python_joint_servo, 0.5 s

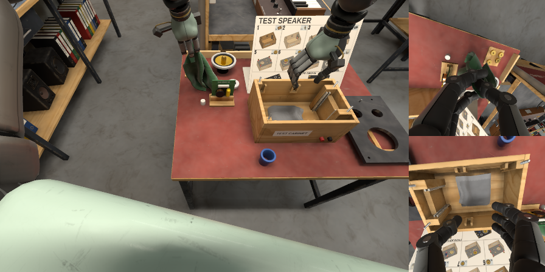R joints 119 19 -124 70 -77 33 33, 643 -197 1016, 0 0 -100, -23 97 0, 56, tips 0 -38 145, 23 36 147, 0 36 147, -23 36 147. L joints 115 28 -115 77 -68 11 -13, 704 206 1019, 32 -3 -95, 85 45 27, 0, tips 0 4 144, 23 10 141, 0 -11 148, -23 5 142. Torso joints 691. Base. Camera 124 16 1403, 52 12 -85, 23 -97 0
right.servo_j([2.069, 0.337, -2.161, 1.225, -1.341, 0.575, 0.581])
right.gripper.move(0.056)
right.move_thumb(0.000, -0.038, 0.145)
right.move_index(0.023, 0.036, 0.147)
right.move_middle(0.000, 0.036, 0.147)
right.move_ring(-0.023, 0.036, 0.147)
left.servo_j([2.014, 0.490, -2.015, 1.353, -1.191, 0.200, -0.230])
left.gripper.move(0.000)
left.move_thumb(0.000, 0.004, 0.144)
left.move_index(0.023, 0.010, 0.141)
left.move_middle(0.000, -0.011, 0.148)
left.move_ring(-0.023, 0.005, 0.142)
torso.move(0.691)
base.move(0.000, 0.000, 0.000)

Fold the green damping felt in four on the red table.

right.servo_j([2.068, 0.336, -2.162, 1.224, -1.340, 0.575, 0.580])
right.move_middle(0.000, 0.037, 0.146)
left.servo_j([2.048, 0.493, -2.009, 1.372, -1.201, 0.184, -0.250])
left.move_thumb(0.000, -0.013, 0.133)
left.move_middle(0.000, 0.006, 0.142)
base.move(0.000, 0.000, -0.001)
